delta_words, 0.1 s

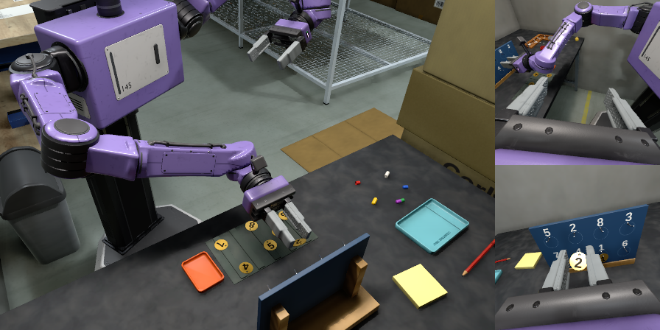R 99 574 470, 53 21 -82, -84 0 -54, 30. L 53 414 904, -63 37 -68, -69 14 71, 94. Camera 1554, 1 65 76, 100 -1 0

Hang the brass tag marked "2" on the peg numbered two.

R right 21 up 8 near 22 tipnear 10 tipright 6 close 1 L right 0
